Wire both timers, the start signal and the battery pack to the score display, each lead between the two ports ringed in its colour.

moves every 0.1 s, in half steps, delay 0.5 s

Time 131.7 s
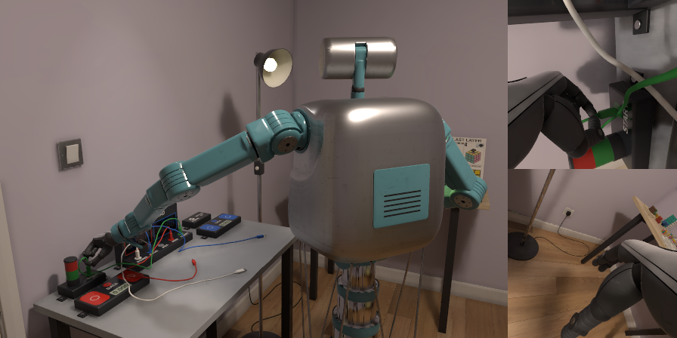C514 R625670650500600500462500593096t515488623i521606624m504606625e674602570 L363652547445563446571501429000t517462606i519447609m506455562e448576516

L509532504500516496500
L509530504501530497500
L509526504501538497500
L509524504501540497500
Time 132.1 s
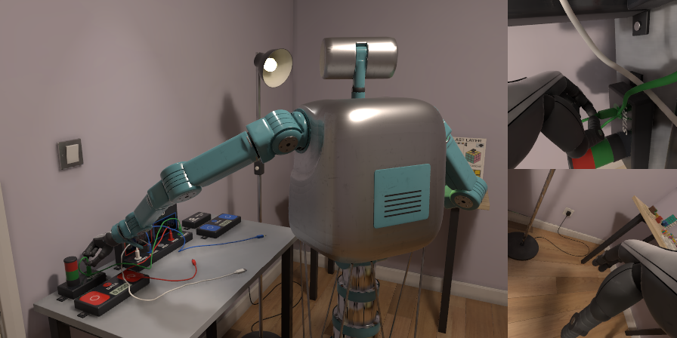C514 R625671650500600500462500593096t515488623i521606624m504606625e674602570 L363652547445563446571501429000t517462606i519447609m506455562e448576517

L511524503500540496500
L511524503500540496500
L511524503501540497500
L511524503500536496500
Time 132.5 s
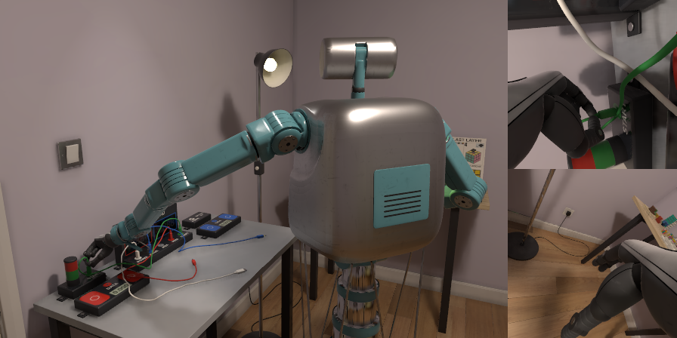C514 R625670650500600500462500593096t515488623i521606624m504606625e674602570 L363652547437563455558501419000t517462606i519447609m506455562e447574511

L512524500499522494500
hold
L511526503
hold
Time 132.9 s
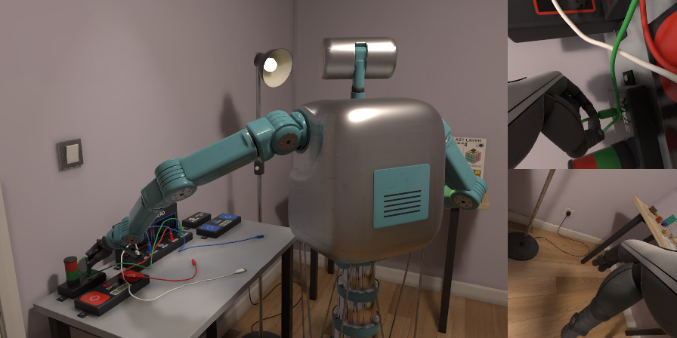C514 R625670650500600500462500593096t515488623i521606624m504606625e674602570 L363652548427563474534502406000t517462606i519447609m506455562e447572505

L510524501
L505520501
L500512500
L498506501499498498500
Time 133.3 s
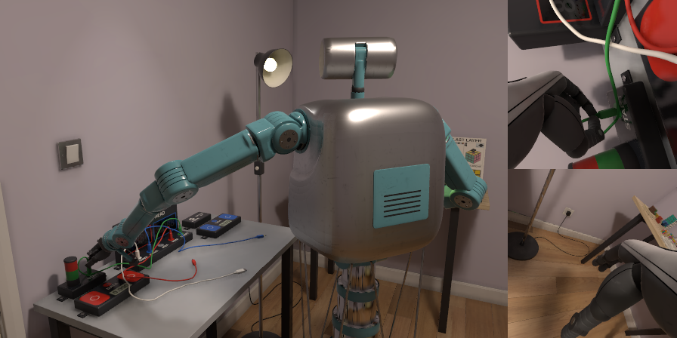C514 R625670650500600500462500593096t515488623i521606624m504606625e674602570 L363652548425563481526501403000t517462606i519447609m506455562e448572503

L501500502499494498500
L501496502500486500500
L500494500500476500500
L500492500500468500500
L500494500500464500500
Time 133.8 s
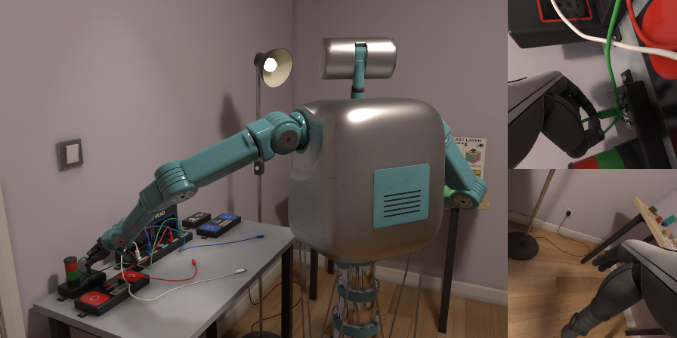C514 R625670650500600500462500593096t515488623i521606624m504606625e674602570 L362652548426564480526501404000t517462606i519447609m506455562e447572504

L501496502500462500500
L501496502500464500500
L501498502502466499500
L501498502502468499500
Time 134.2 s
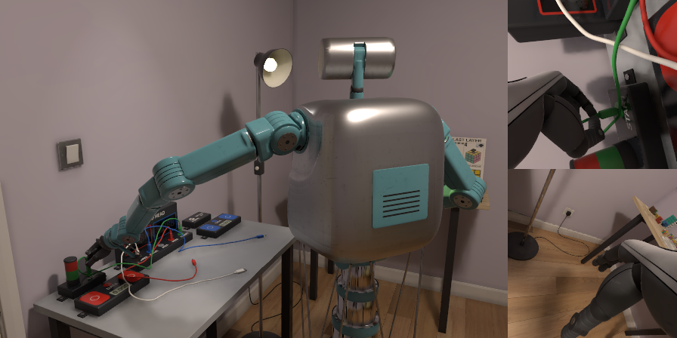C514 R625670650500600500462500593096t515488623i521606624m504606625e674602570 L362651547430564468542500409000t518462607i519448609m506455562e446570506

L501500502500480500500
hold
hold
hold
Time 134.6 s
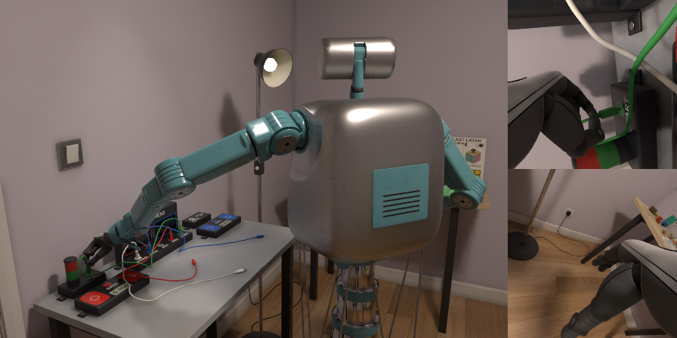C514 R625670650500600500462500593096t515488623i521606624m504606625e674602570 L363650547441564451565500424000t518462607i519448609m506455562e446572512

hold
hold
hold
hold
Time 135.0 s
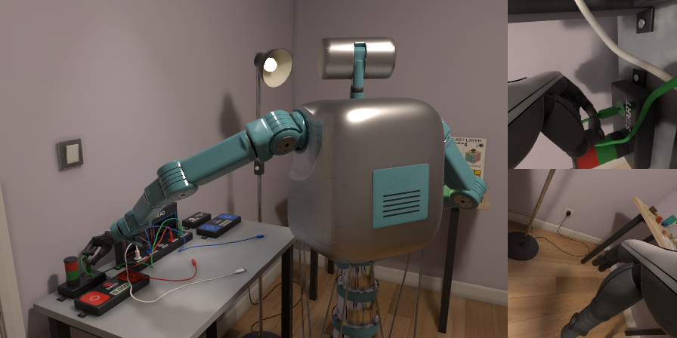C514 R625670650500600500462500593096t515488623i521606624m504606625e674602570 L363650546446564445571500430000t518462607i519448609m506455562e447574515

hold
hold
hold
hold
L501506502
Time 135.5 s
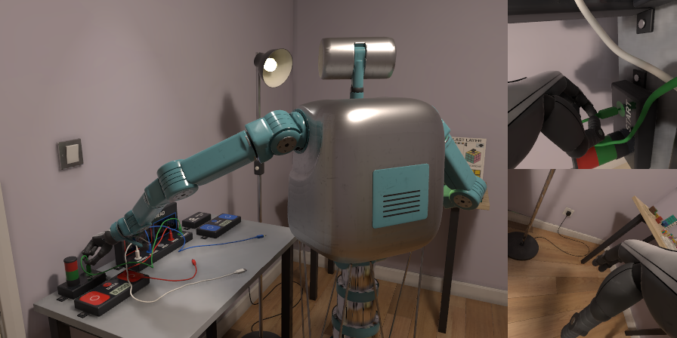C514 R625670650500600500462500593096t515488623i521606624m504606625e674602570 L363650546446564446571500430000t517462607i519448609m506455562e447574515

L502512503
L505516504
L505520504
L505524504
L506526506
L509526507
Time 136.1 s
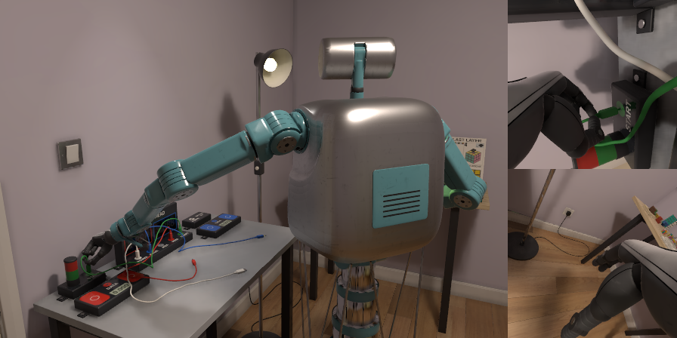C514 R625670650500600500462500593096t515488623i521606624m504606625e674602570 L363650546446564445571501430000t517462606i519448609m506455562e447575515

L510532508
Le504508514
hold
hold
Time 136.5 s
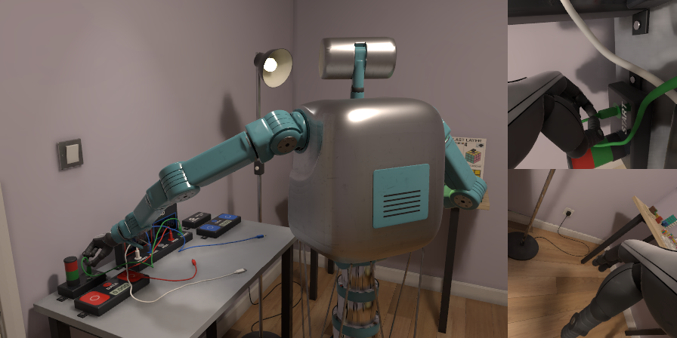C514 R625670650500600500462500593096t515488623i521606624m504606625e674602570 L363652547445563445571501430000t517462606i519448609m506455562e448576517

hold
L510532508
L509532507
L508532505
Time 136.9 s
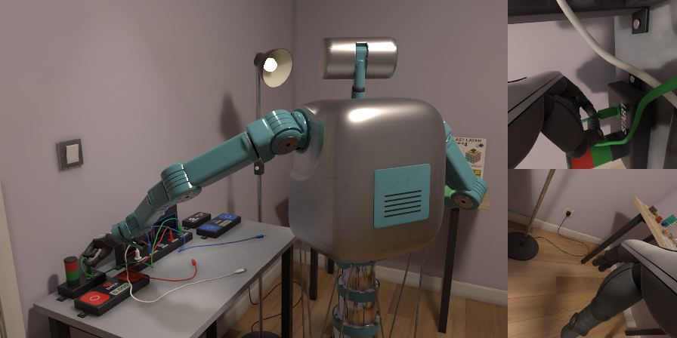C514 R625671650500600500462500593096t515488623i521606624m504606625e674602570 L363652547445563445572502430000t517462606i519448609m506455562e448576518

hold
L508532505
hold
hold
L507532503
hold
L505532501
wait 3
L505532501
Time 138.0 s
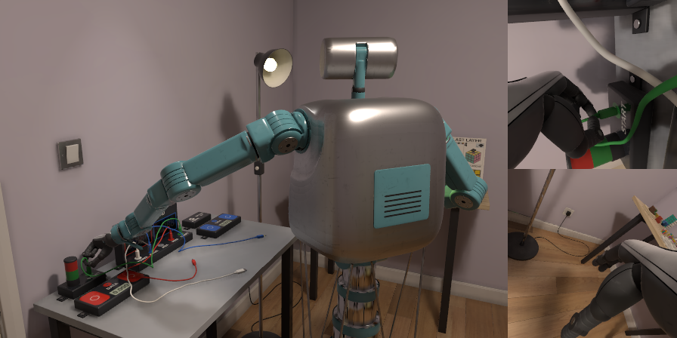C514 R625670650500600500462500593096t515488623i521606624m504606625e674602570 L363652546445563446571502430000t516462606i519448608m506455562e448576518

hold
hold
L504530500
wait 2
L504520500t504478485i505522483
L503508501t504480488i505520486
L502500499t503482489i504519487
L502494499t503483490i504517488
Lt503484490
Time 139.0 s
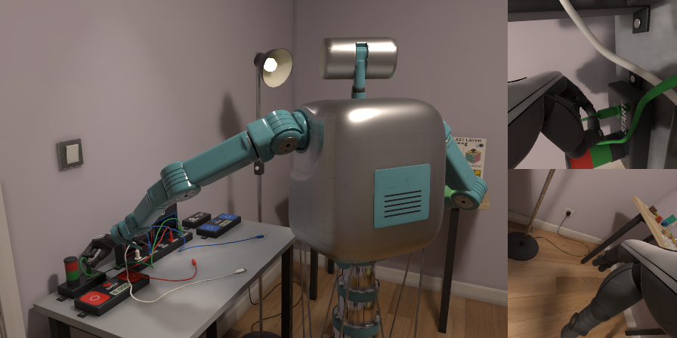C514 R625670650500600500462500593096t515488623i521606624m504606625e674602570 L362652546445564446571502430000t517462606i519448608m506455562e448576518

L499496498t503485491i504516488
Li504516489
hold
L500500500t503486491i504515489
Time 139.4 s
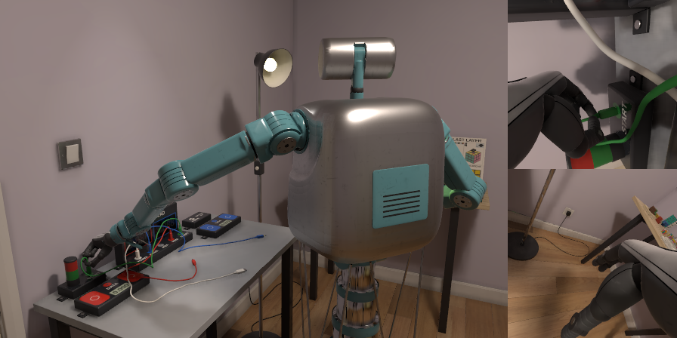C514 R625670650500600500462500593096t515488623i521606624m504606625e674602570 L363652547446564446571501430000t517462606i519448609m506455562e447574516

hold
hold
hold
hold
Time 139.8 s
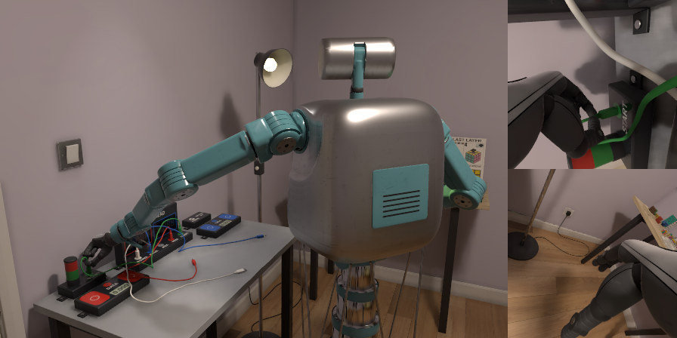C514 R625670650500600500462500593096t515488623i521606624m504606625e674602570 L363652547446564446571500430000t517462607i519448609m506455562e447574516

L502498499t502489494i502510492m500500502
L501496497t501498498i500499497m500503504
Lt501506500i499490499m500501509
L500496500t500508501i499489500m500499508
Lt499509501i498490500m500499506
Lt499504500i499496500m500501503
Lm500501502
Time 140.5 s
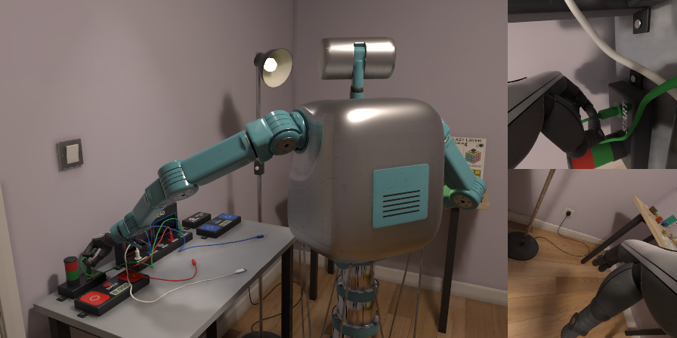C514 R625670650500600500462500593096t515488623i521606624m504606625e674602570 L363652546446564446571500430000t517463606i519447609m506455563e447574516

hold
Lt500499500
hold
hold
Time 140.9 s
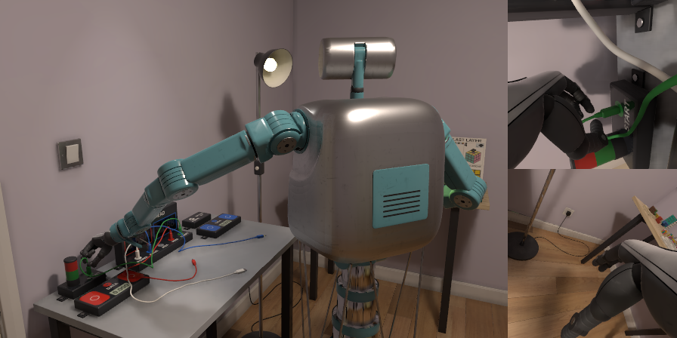C514 R625670650500600500462500593096t515488623i521606624m504606625e674602570 L363651546446564446571500430010t518471607i518436608m506456572e447574516

L506494506
L514484512
L527468521
L539456530
L549446536
L555440537
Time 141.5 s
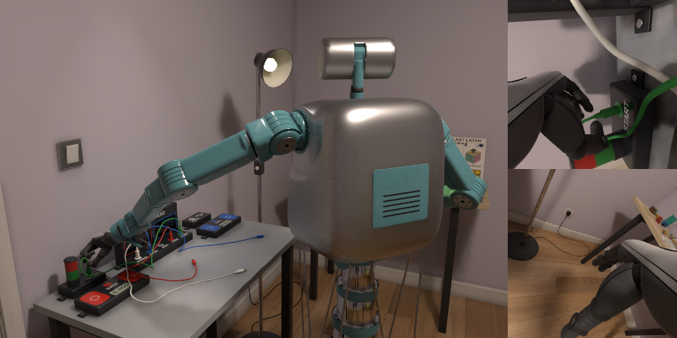C514 R625670650500600500462500593096t515488623i521606624m504606625e674602570 L363651547446564446571500430009t517470607i518436608m506457574e447573516

L557438533
L558440530
L552446525
L545454520
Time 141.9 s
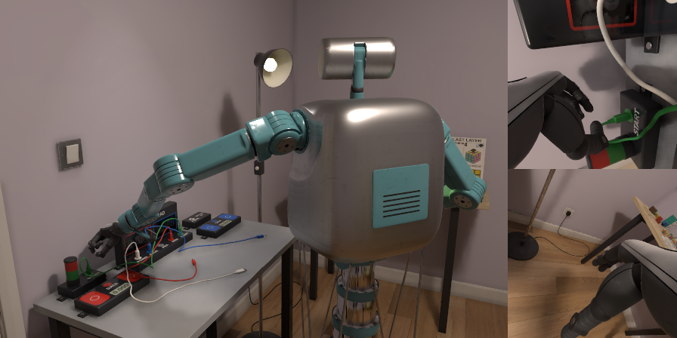C514 R625670650500600500462500593096t515488623i521606624m504606625e674602570 L371642553446564446571501429009t517470607i518436608m506457574e444567511

L533466513
L521480508
L509492504
hold
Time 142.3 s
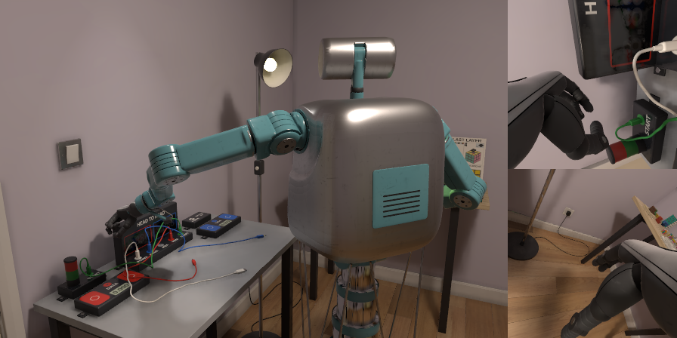C514 R625670650500600500462500593096t515488623i521606624m504606625e674602570 L383629560446564446571501429009t517470607i518436608m506457574e443561507

hold
B501499500
L500500500 B507495500
B518486500
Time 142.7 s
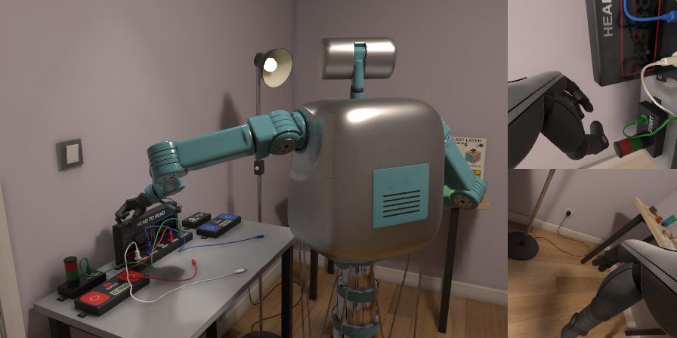C514 R625670650500600500462500593096t515488623i521606624m504606625e674602570 L389624562446564446571500430009t517470607i518436608m506457574e443559506

B530477501
B538470501
B542467501
B541468501
B536472500
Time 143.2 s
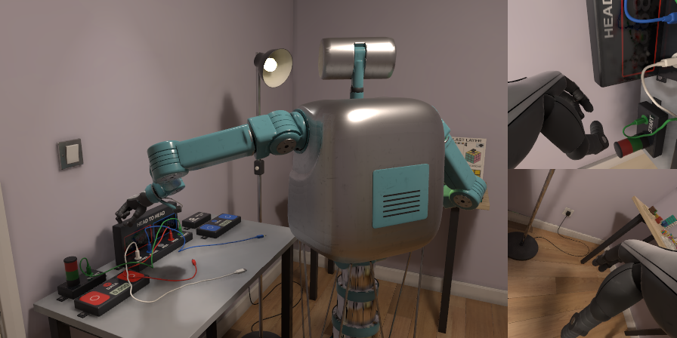C514 R625670652500600500462500593096t515488623i521606624m504606625e675602575 L389624563446564446571501430009t517470607i518436608m506457574e444559510

B527479500
B515488500
hold
hold
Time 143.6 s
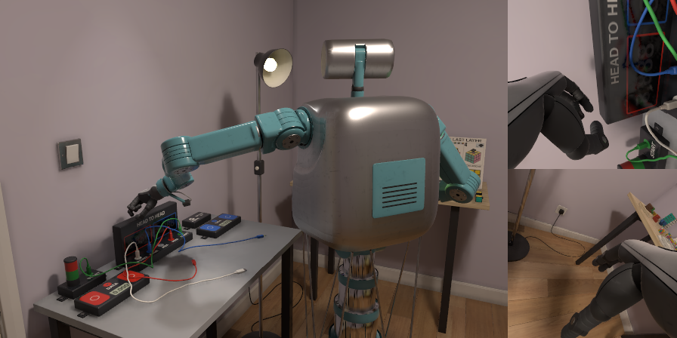C514 R631670673500600500462500592096t515488623i521606624m504606625e681602597 L395624585446564446571500430009t517470607i518436608m506457574e450559532

hold
hold
hold
hold
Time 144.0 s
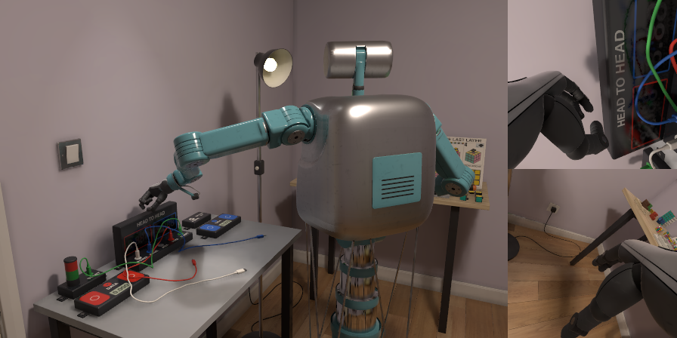C514 R635671687500600500462500592096t515488623i521606624m504606625e684602607 L399624598446564445571500430009t517470607i518436608m506457574e453559542

hold
hold
Le503508493
Le507520491
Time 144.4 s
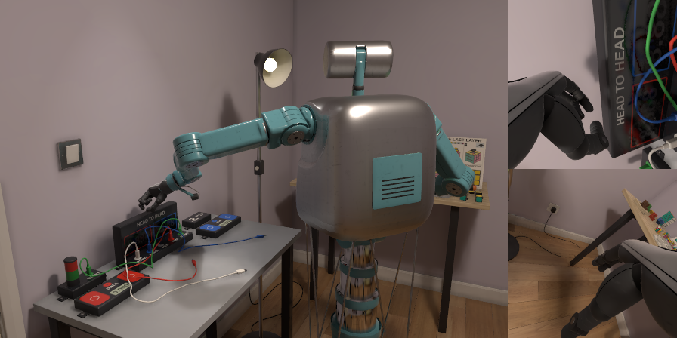C514 R634670685500600500462500592096t515488623i521606624m504606625e684602606 L398624597446564445571500430009t517470607i518436608m506457574e453559541

Le508526493
Le508524493
Le509526492
Le511530491
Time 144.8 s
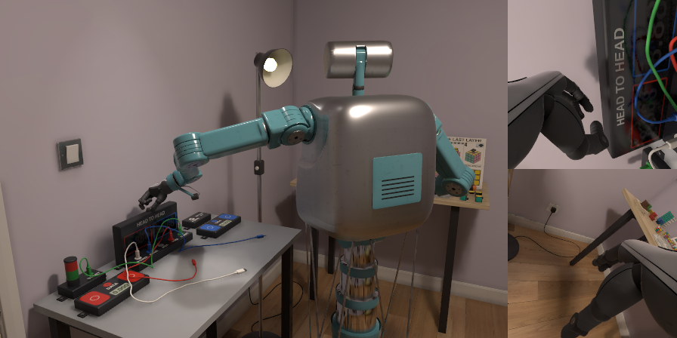C514 R634670685500600500462500592096t515488623i521606624m504606625e684602606 L398624597446564446571500430009t517470607i518436608m506457574e453559541

L500500500e514534492
Le516538492
Le519542493
Le522548494
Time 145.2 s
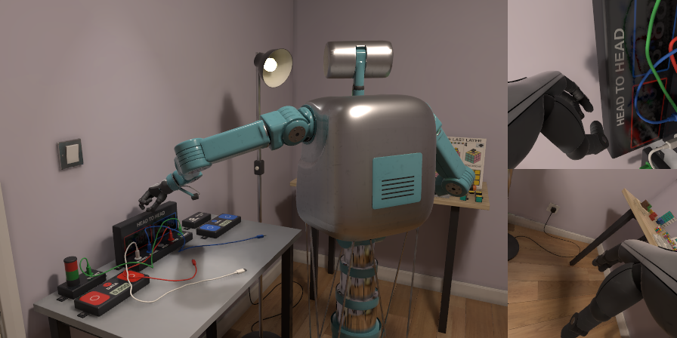C514 R634670685500600500462500592096t515488623i521606624m504606625e684602606 L398624597446564445571500430009t517470607i518436608m506457574e455565539

Le526552496
Le531556500
Le535558504
Lt500502500i500499500e538558510
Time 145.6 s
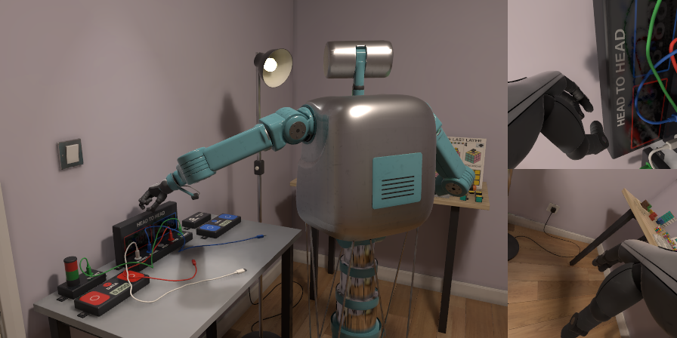C514 R634670685500600500462500592096t515488623i521606624m504606625e684602606 L398624597446564446571500430009t517470607i518436608m506457574e458573537

L507500496507502491500t500503500i500497500e528536497
L516500488515504479500
L535498477520504474500
L556500469521504473500
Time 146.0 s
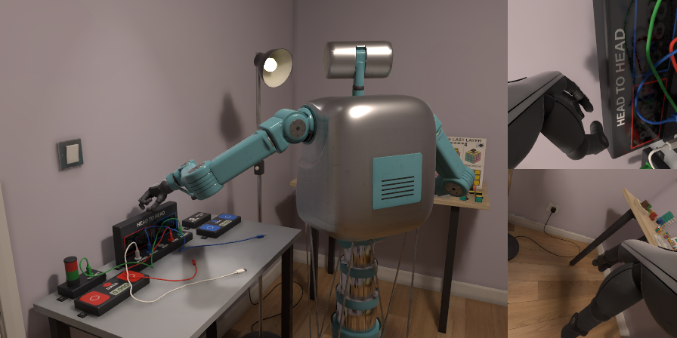C514 R634670685500600500462500592096t515488623i521606624m504606625e684602606 L398624597446564446571500430009t517470607i518436608m506457574e465585537

L571504462523504472500
L579508457522504470500
L583510455522504470500
L582512453522504470500
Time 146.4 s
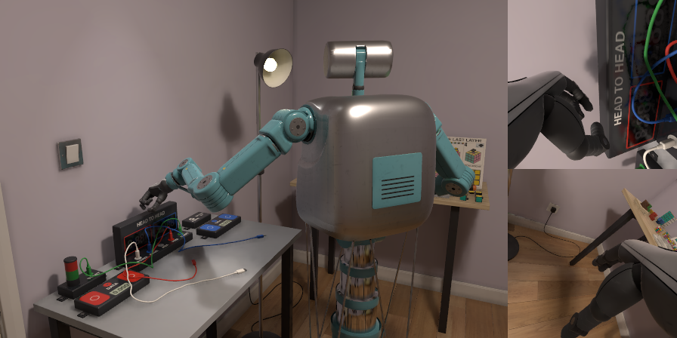C514 R634670685500600500462500592096t515488623i521606624m504606625e684602606 L401624595452573452570499428013t517473606i518433608m506457574e469588532

L582516453522504470500
L582520453520506472500
L581524456520506472500
L581526456522504470500
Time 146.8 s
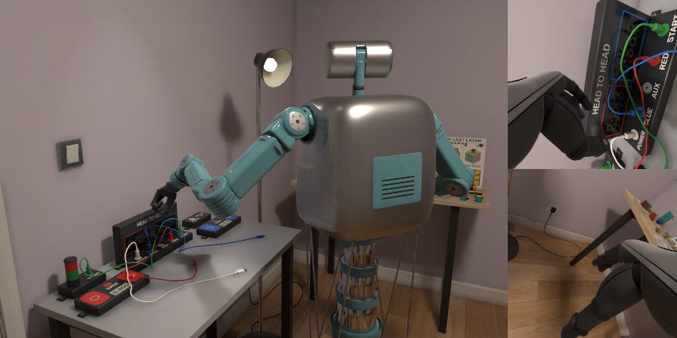C514 R634670685500600500462500592096t515488623i521606624m504606625e684602606 L417625587468589467567496426013t517473607i518433608m506457574e479590517

L578526455522504470500
L578528455522504470500e587498466
L576532456522504470500e585496475
L576536456522506470500e576486475
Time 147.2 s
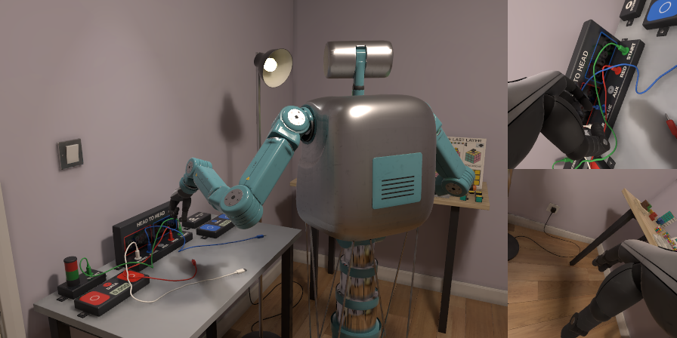C514 R634670685500600500462500592096t515488623i521606624m504606625e684602606 L436629577486598483563495422013t517473607i518433608m506457574e496592504

L576540456522506470500e567480479
L573544458522504470500e562486486
L572550461522504470500e545484489
L569556463522506470500
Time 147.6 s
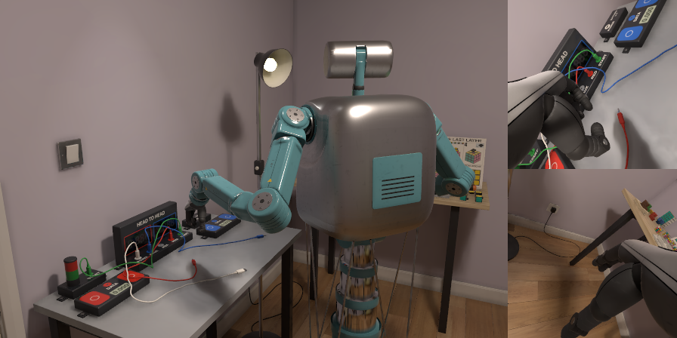C514 R634670685500600500462500592096t515488623i521606624m504606625e684602606 L454635568508600500559495419013t517473607i518433608m506457574e515590496

L555558467522506470500
L539558476522506470500
L521548488518504475500
L508532493514504480500
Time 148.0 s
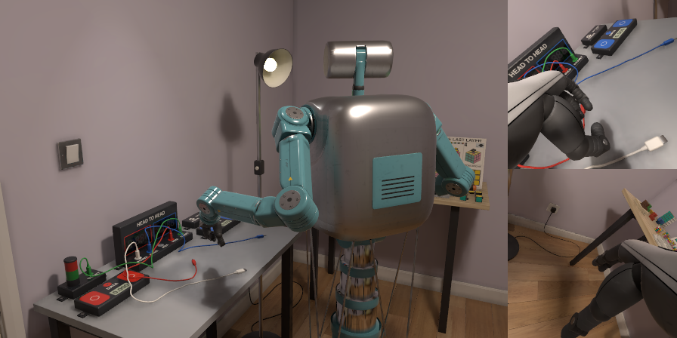C514 R634670685500600500462500592096t515488623i521606624m504606625e684602606 L471644560529594516555497417013t517473607i518433608m506457574e529587492

L501516497509504488500
L500506500
hold
L500500500
